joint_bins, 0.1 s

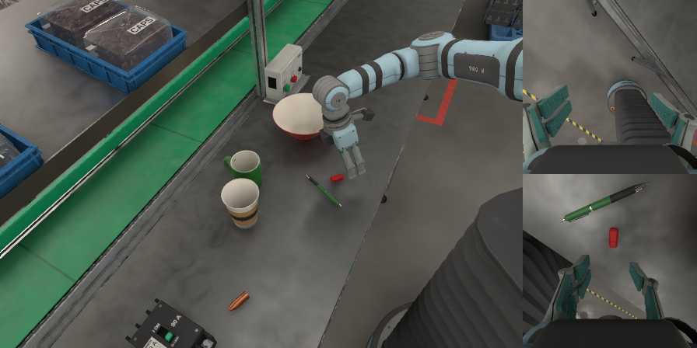R joints -8 68 99 75 -100 7, 230 -456 65, -27 9 -96, 0 -100 -10, 65. L joints 67 0 46 0 -113 0, 552 212 179, 0 0 -100, 0 -100 0, 120. Torso joints 420. Camera 561 79 746, -11 -64 -76, -96 26 -8

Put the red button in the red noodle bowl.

131 126 132 120 129 132 80 128 128 128 128 128 128 255 128
